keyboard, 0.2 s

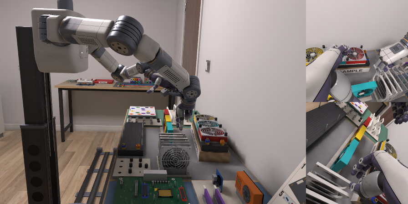R 135 332 977, 1 100 0, -4 0 100, 15, tips 15 32 125, 24 61 126, 6 62 125, -10 40 66, -21 39 60. L 67 219 1134, 4 71 -70, -100 1 -5, 96, tips 15 36 107, 21 -130 107, 4 -130 108, -12 -129 106, -30 -122 86. Base. Camera 1299, 1 22 97, 100 -3 0

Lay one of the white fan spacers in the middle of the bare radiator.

R> f14 x1 L> little 0 0 -1
